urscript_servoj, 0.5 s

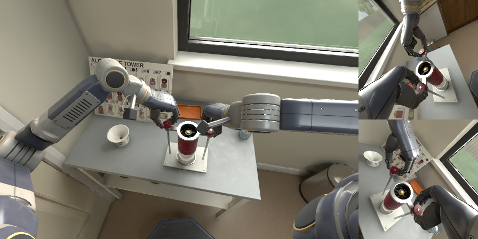R joints 57 98 -93 131 59 -67 70, 400 -135 244, 0 0 -100, 97 23 0, 19, tips 8 29 123, 24 61 124, 5 66 126, -10 40 59, -21 40 54. L joints 31 69 -69 97 84 -77 -22, 448 10 243, 1 -1 -100, -15 99 -1, 17, tips 26 -32 123, 19 -68 125, 7 -60 123, -10 -40 60, -21 -40 55. Torso joints 609. Base. Head -5 52. Camera 111 -6 683, 62 -6 -79, -9 -100 0
servoj([0.9883, 1.7082, -1.6158, 2.2928, 1.0343, -1.1664, 1.2290]) # right
rq_move(204) # right
set_thumb([0.008, 0.029, 0.123]) # right
set_index([0.024, 0.061, 0.124]) # right
set_middle([0.005, 0.066, 0.126]) # right
set_ring([-0.010, 0.040, 0.059]) # right
set_little([-0.021, 0.040, 0.054]) # right
servoj([0.5424, 1.2011, -1.2094, 1.6894, 1.4620, -1.3412, -0.3919]) # left
rq_move(209) # left
set_thumb([0.026, -0.032, 0.123]) # left
set_index([0.019, -0.068, 0.125]) # left
set_middle([0.007, -0.060, 0.123]) # left
set_ring([-0.010, -0.040, 0.060]) # left
set_little([-0.021, -0.040, 0.055]) # left
set_torso([0.609])
set_base([0.000, 0.000, 0.0000])
set_head([-0.0891, 0.9004])

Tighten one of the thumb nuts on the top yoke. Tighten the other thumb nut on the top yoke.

servoj([0.7738, 1.7094, -1.6086, 2.2739, 1.0113, -1.5267, 1.7133]) # right
rq_move(238) # right
set_thumb([0.022, 0.041, 0.120]) # right
set_index([0.022, 0.058, 0.124]) # right
set_middle([0.006, 0.056, 0.122]) # right
set_ring([-0.010, 0.041, 0.056]) # right
set_little([-0.021, 0.041, 0.051]) # right
servoj([0.4537, 1.2382, -1.1801, 1.5169, 1.6785, -1.4794, -0.8306]) # left
rq_move(248) # left
set_thumb([0.010, -0.058, 0.112]) # left
set_index([0.022, -0.049, 0.119]) # left
set_middle([0.006, -0.053, 0.120]) # left
set_ring([-0.010, -0.041, 0.057]) # left
set_little([-0.021, -0.041, 0.052]) # left
set_base([0.000, 0.000, -0.0002])
